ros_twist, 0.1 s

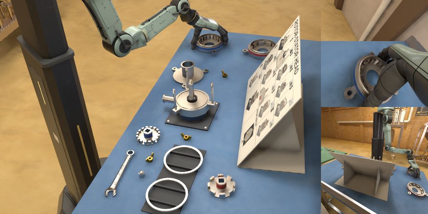R 645 15 16, 4 -2 -100, 93 -36 5, 115, tips 19 -20 144, 27 134 144, 5 130 149, -16 125 145. Base. Camera -520 -1422 1110, 40 67 -62, 81 -57 -9

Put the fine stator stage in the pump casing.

twist: {linear: {x: 0.000, y: 0.000, z: 0.000}, angular: {x: 0.00, y: 0.00, z: 0.00}}
gripper: {position: 0.112}
thumb: {thumb_x: 0.004, thumb_y: 0.247, thumb_z: 0.028}
index: {index_x: 0.000, index_y: -0.153, index_z: 0.043}
middle: {middle_x: -0.001, middle_y: -0.111, middle_z: 0.020}
ring: {ring_x: 0.000, ring_y: 0.016, ring_z: -0.001}
cmd_vel: {linear: {x: 0.000, y: 0.000}, angular: {z: 0.00}}
